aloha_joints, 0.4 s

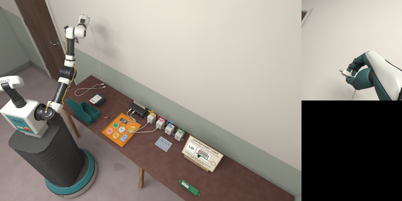R joints 111 3 42 21 -64 0, 701 -192 867, 75 33 -58, 60 2 80, 6, tips 15 36 125, 24 58 126, 6 55 125, -10 43 56, -22 42 51. Torso joints 412. Base. Camera -616 -1015 1617, 64 11 -76, 22 -97 4
[1.945, 0.056, 0.732, 0.368, -1.108, 0.001, 0.06, 0.015, 0.036, 0.125, 0.024, 0.058, 0.126, 0.006, 0.055, 0.125, -0.010, 0.043, 0.056, -0.022, 0.042, 0.051, 0.412, 0.000, 0.000, 0.000]

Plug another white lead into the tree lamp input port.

[1.948, 0.051, 0.720, 0.367, -1.101, -0.001, 0.00, 0.019, 0.064, 0.113, 0.021, 0.044, 0.120, 0.005, 0.044, 0.119, -0.010, 0.043, 0.056, -0.021, 0.041, 0.052, 0.412, -0.027, -0.070, 0.062]
